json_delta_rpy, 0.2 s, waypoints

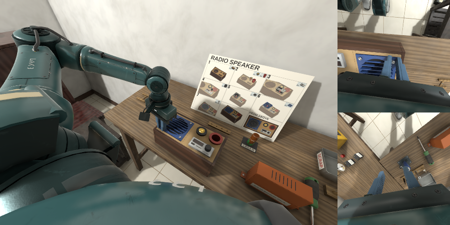R 334 -435 1063, 1 0 -100, 36 93 1, 49. L 337 270 915, 0 0 -100, 11 99 0, 13. Base. Head 37 45. Camera 94 49 1319, 56 43 -71, 61 -80 0

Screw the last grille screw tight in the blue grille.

{"right": {"position": {"x": 0.2, "y": 0.2, "z": 0.6}, "rotation": {"roll": 0.0, "pitch": -0.1, "yaw": 0.0}}, "left": {"position": {"x": 0.2, "y": 1.4, "z": 0.0}, "rotation": {"roll": 0.0, "pitch": 0.0, "yaw": -17.0}, "grip": 0.00}, "base": {"forward": -0.1, "left": -0.1, "turn_left": 0.0}}
